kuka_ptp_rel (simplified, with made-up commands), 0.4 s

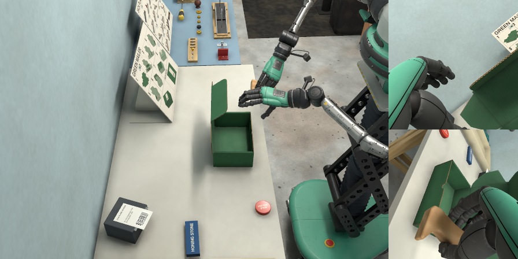R joints 68 69 -102 120 50 -23 -16, 406 -156 976, 42 -6 -91, 22 97 3, 26, tips 15 21 124, 21 63 126, 4 62 125, -12 61 122, -28 82 109. L joints 19 51 -42 128 -6 -49 59, 491 118 1113, 58 -14 -80, -78 20 -59, 83, tips 15 2 124, 21 -96 125, 4 -96 125, -12 -96 122, -28 -97 106. Torso joints 423. Base. Camera 661 1236 2085, 2 -72 -69, -100 0 -4

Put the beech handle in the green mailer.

R: PTP_REL {A1 4.86, A2 -4.25, A3 -8.45, A4 -4.73, A5 14.15, A6 4.91, A7 -18.78}
R: GRIP(11.9)
L: PTP_REL {A1 -0.05, A2 0.07, A3 0.03, A4 0.25, A5 -0.05, A6 -0.16, A7 0.03}
L: GRIP(83.2)
